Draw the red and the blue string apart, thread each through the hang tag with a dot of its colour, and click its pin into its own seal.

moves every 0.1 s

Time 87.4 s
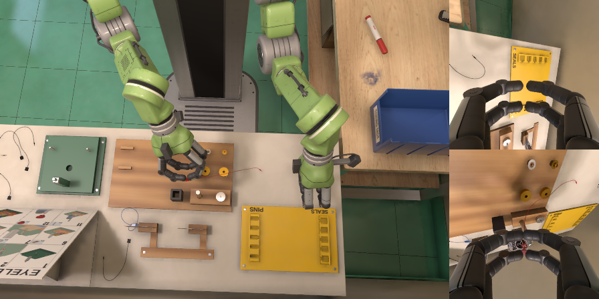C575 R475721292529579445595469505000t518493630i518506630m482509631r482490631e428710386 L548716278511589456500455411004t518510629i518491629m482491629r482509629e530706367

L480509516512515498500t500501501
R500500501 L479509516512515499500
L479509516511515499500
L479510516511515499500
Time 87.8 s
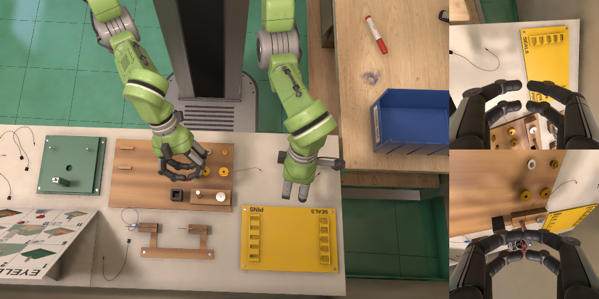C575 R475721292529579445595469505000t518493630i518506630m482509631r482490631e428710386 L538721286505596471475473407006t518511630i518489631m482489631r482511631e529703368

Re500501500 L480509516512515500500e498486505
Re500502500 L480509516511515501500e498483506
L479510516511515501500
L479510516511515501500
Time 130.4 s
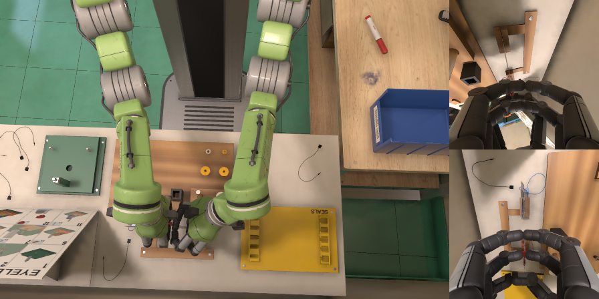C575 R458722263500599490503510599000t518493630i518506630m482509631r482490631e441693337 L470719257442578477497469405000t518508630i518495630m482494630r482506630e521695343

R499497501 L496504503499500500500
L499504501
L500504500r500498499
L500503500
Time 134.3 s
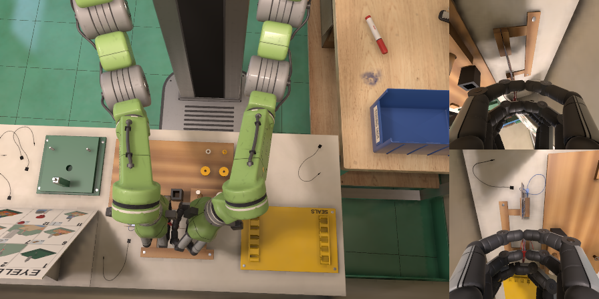C575 R458722263500599490503510599000t518493630i518506630m482509631r482490631e441693337 L470722257442578476497468405000t518507630i518495630m482494630r482506630e521696344

L506494501
L505495501
hold
hold
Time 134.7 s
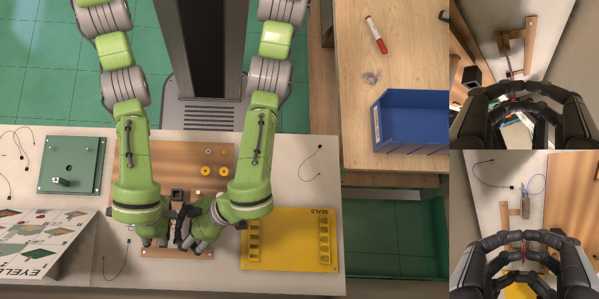C575 R458722263500599490503510599000t518493630i518506630m482509631r482490631e441693337 L472720257442578476497468405000t518507630i518495630m482494630r482506630e522696344

R500507501501500502500 L506494501
R501516501503500504500 L515489501
R501522500504500506500e504499498 L525487505e503498498
R501523500504500506500e505498498 L532488510m500502499
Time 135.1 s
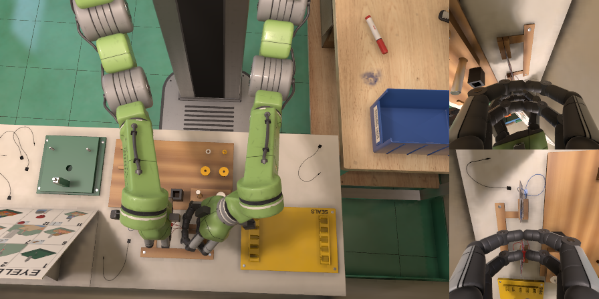C575 R458728263495600494503506600000t518493630i518506630m482509631r482490631e442693336 L478716258442578476497468405000t518507630i518495630m482494630r482506630e524695344

R501523500503500506500e505502496 L538488515
R500523501503499505500e505505496 L541488518
R500522501503499504500t500502499i500496498m500494497r500507497e504504495 L542487519e513494512
R501520500502500504500t500505497i500492495m500490494r500511494e504503496 L541488518e512492511
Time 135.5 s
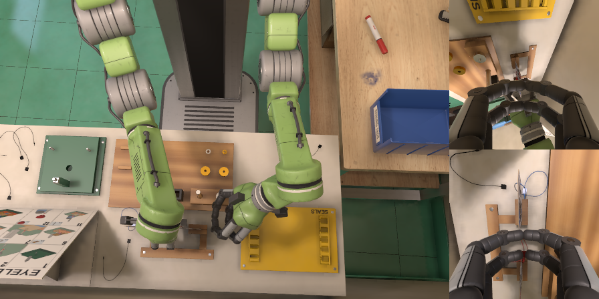C575 R458738262487599500502501600000t518493630i518506630m482509631r482490631e444694334 L495711264442578476497468405000t518507630i518494630m482494630r482506630e529694350

R502517500t500507496i500490494m500488493r500513493e503503497 L538489516e510493509
R502515500e501504499 L534490515t500499500e509494506
R502512500500499497500t500504497i500494496m500490494r500510494e498504500 L525492511e507494504
R503510499500497493500t500500499i500499499m500495497r500505497e495504500 L516495508t500499499
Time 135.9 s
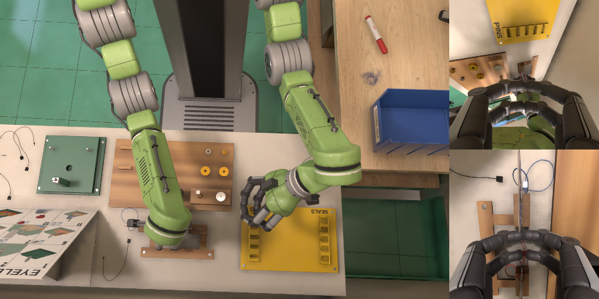C575 R459745262486599501502499600000t518494630i518505630m482509631r482491632e445696334 L510707269442578476497468405000t518508630i518495630m482494630r482506630e533692353

R503507499499497492500e494504501 L507497505
R503505501499497493500t500501499i500497498m500493496r500507496e495503501 L502499502
R502502501t500505498i500493496m500490494r500510494 Li500502499
R500500501500500498500t500506497i500491495m500488493r500512493
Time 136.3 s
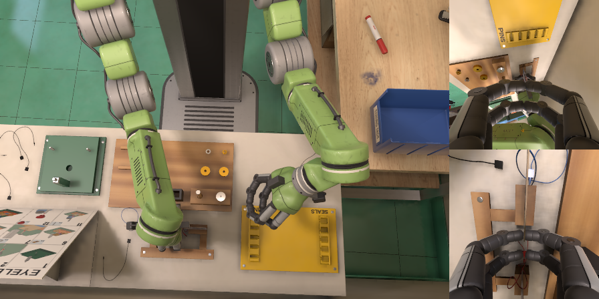C575 R461748261495600500497500600000t518493629i518505629m482509631r482491632e443697335 L512707270442578476497468405000t518508630i518495630m482494630r482506630e534691353

Rt500506497i500491495
Rt500506497i500490495
R500499501i500491495r500512492
hold
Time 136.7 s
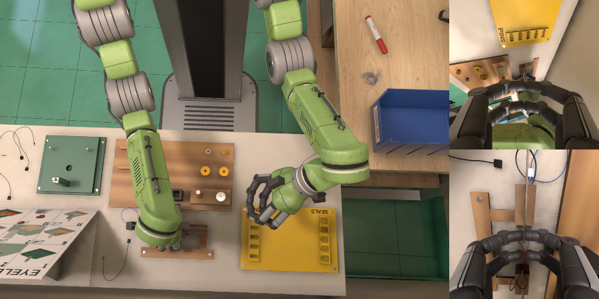C575 R461748261496600500498500600000t518494630i518505630m482509631r482491632e443697335 L512707270442578476497469405000t518508630i518495630m482494630r482506630e534691353

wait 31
Lm500501499
hold
hold
Lm500502499
hold
hold
hold
hold
hold
Li500503499
hold
hold
R500500500
R501500499500502500500
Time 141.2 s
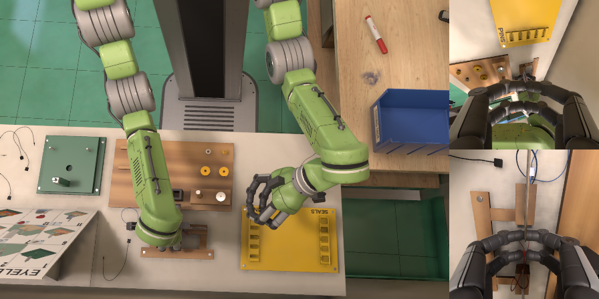C575 R461748261496600500498500600000t518494630i518505630m482509631r482491631e443697335 L512707270442578476497468405000t518508630i518495630m482493630r482506630e534691353

R502500499 Lm500503499
R502500499
R501501500
R501501501
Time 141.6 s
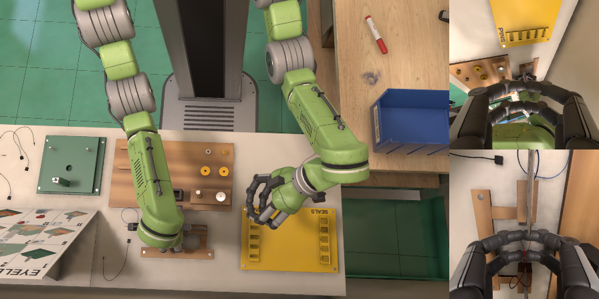C575 R462748260496600500500500600000t518494630i518505630m482509631r482491631e443696334 L512707270442578476497468405000t518508630i518495630m482494630r482506630e534691353

hold
R502501501 Li500502499
hold
hold
hold
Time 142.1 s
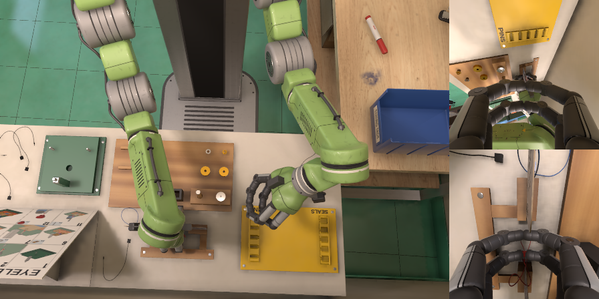C575 R463748260496600500500500600000t518494630i518505630m482509631r482491631e444696334 L512707270442578476497468405000t518508630i518495630m482494630r482506630e534691353

hold
hold
hold
hold
hold
hold
Lm500502499
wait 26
Li500501499
hold
hold
hold
Li500502499
hold
Rr500512493
Rt500503497i500494496m500491494r500509494
Rt500498499i500502499m500498497r500502497
Rt500493501i500508501m500504499r500496499
Rt500493501i500509501m500505500r500495500
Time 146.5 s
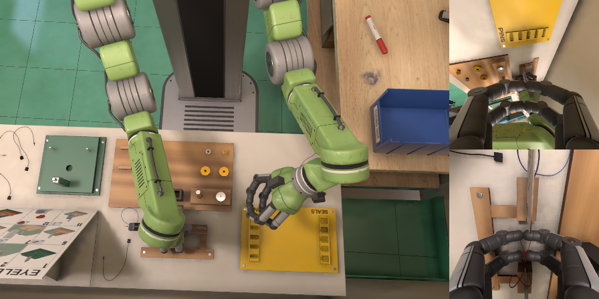C575 R463748260496600500500500600000t518492629i518506629m482509630r482490630e444696334 L512707270442578476497469405000t518508630i518494630m482494630r482506630e534691353

Rm500505501
hold
Li500503499
Rm500502500
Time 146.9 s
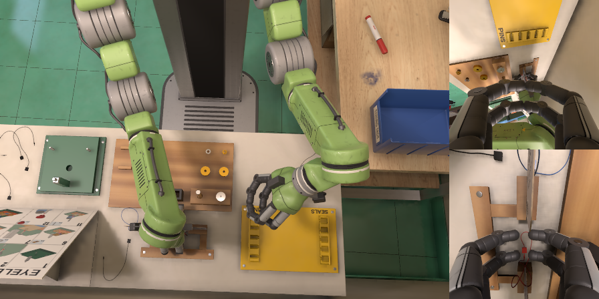C575 R463748260496600500500500600012t518486630i518514630m482514630r482486631e444696334 L512707270442578476497468405000t518508630i518495630m482494630r482506630e534691353

R499499501
hold
R497497501m500500501
R494495501m500499500
R494498501
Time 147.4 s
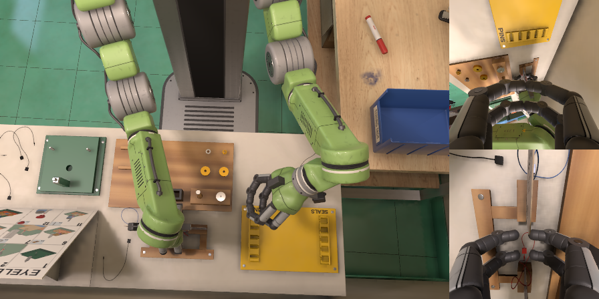C575 R462747260496600500500500600013t518486630i518514630m482515631r482486631e443696334 L512707270442578476497469405000t518508630i518495630m482494630r482506630e534691353

R495503501
R497504501
R499501501
hold
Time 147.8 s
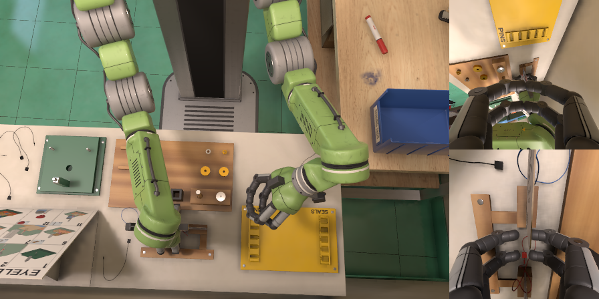C575 R460749260496600500500500600013t518486630i518514630m482514630r482486630e443697334 L512707270442578476497469405000t518508630i518495630m482494630r482506630e534691353

Lm500501499
Lr500499499
R498499501
R497497501 Lm500502499
R496498501m500500501 Lr500498499
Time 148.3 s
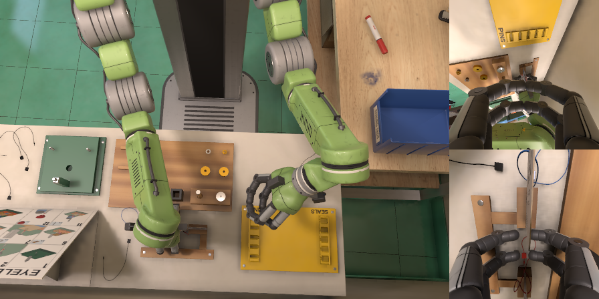C575 R460748261496600500500500600013t518486630i518514630m482514630r482486631e443697334 L512707270442578476497469405000t518508630i518495630m482493630r482507630e534691353

R496501501
hold
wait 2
Li500502499
Rt500504500i500496500m500495500r500504500
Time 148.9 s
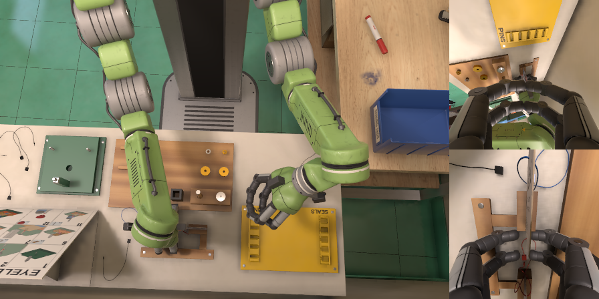C575 R459748261496600500500500600013t518486630i518514630m482514631r482486631e442697334 L512707270442578476497468405000t518508630i518495630m482493630r482507630e534691353

R499500500500501500500t500505500i500495500r500505500
Ri500495500m500495500r500505500
Rt500504500i500495500m500495500r500505500 Lm500503499
Rt500503500i500495500m500495500r500505500
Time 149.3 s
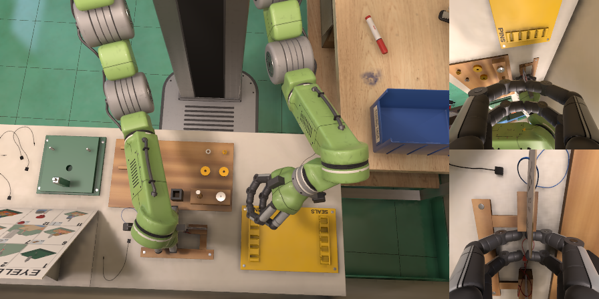C575 R459749260496600500501500600002t518491630i518509630m482508630r482491630e442697334 L512707270442578476497469405000t518508630i518495630m482493630r482507630e534691353

Rt500503500i500495500m500495500r500505500 Lr500497499
Rt500504500i500495500m500495500r500505500
Rt500504500i500495500m500495500r500505500
Rt500505499i500494499m500494499r500506499
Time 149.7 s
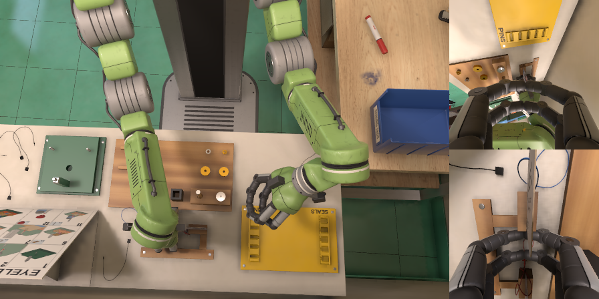C575 R459748260496600500501500600000t518494632i518506632m482505632r482494632e442697334 L512707270442578476497468405000t518508630i518495630m482494630r482506630e534691353

Rt500506499r500506499
Rt500502498i500496497m500496498r500504498 Lr500498499
Rt500505496i500491494m500492495r500508495
Rt500507494i500487492m500488493r500511493 Lm500502499
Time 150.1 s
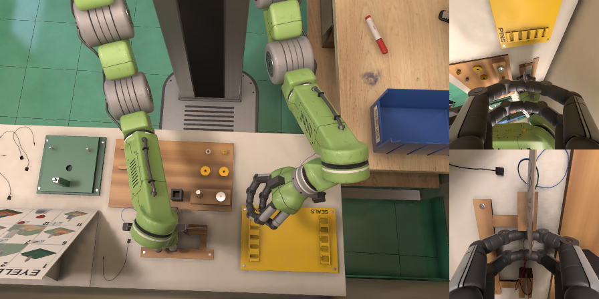C575 R459748260496600500501500600000t518494632i518506633m482505632r482494632e442697334 L512707270442578476497468405000t518508630i518495630m482494630r482507630e534691353

Rt500509494i500485491m500486491r500514491
Ri500486491
R500501502
R502500502
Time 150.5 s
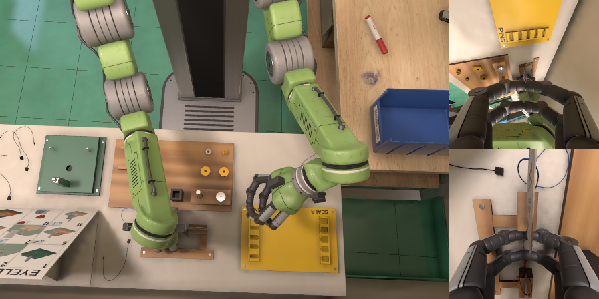C575 R459748260496600500501500600000t518495632i518505632m482505632r482494632e442697334 L512707270442578476497468405000t518508630i518495630m482494630r482507630e534691353

R503499501
R503499501
R502499501
R502499501
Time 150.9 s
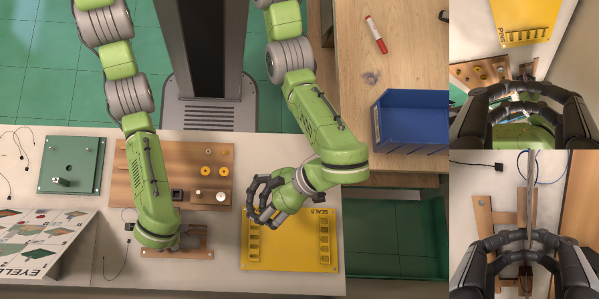C575 R460748260496600500501500600000t518495632i518505632m482505632r482494632e443697334 L512707270442578476497469405000t518508630i518495630m482494630r482507630e534691353

R502499501
hold
hold
hold
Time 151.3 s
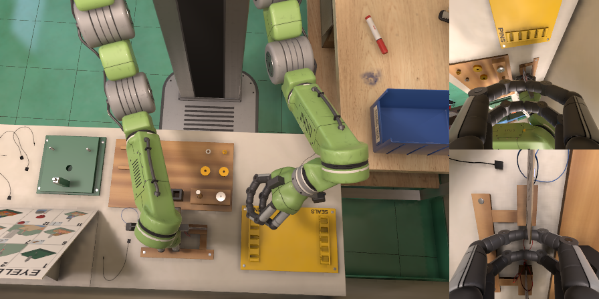C575 R461748260496600500501500600000t518495632i518505632m482505632r482494632e443696334 L512707270442578476497469405000t518508630i518495630m482494630r482507630e534691353

hold
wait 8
R501500501
R503500502
R505500502
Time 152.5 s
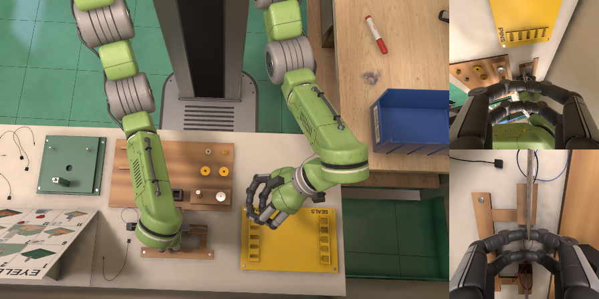C575 R461748260496600500501500600000t518495632i518505632m482505632r482494632e443696334 L512707270442578476497468405000t518508630i518495630m482494630r482507630e534691353

R505501501 Lm500501499
R505501501
Li500501499
hold
Lm500502499
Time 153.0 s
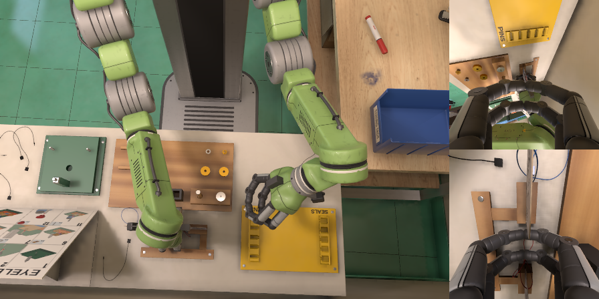C575 R462748260496600500501500600000t518495632i518505632m482505632r482494632e443696334 L512707270442578476497468405000t518508630i518495630m482493630r482506630e534691353

hold
hold
Li500502499
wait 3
R506501501
R508501501
R510501501 Lm500503499
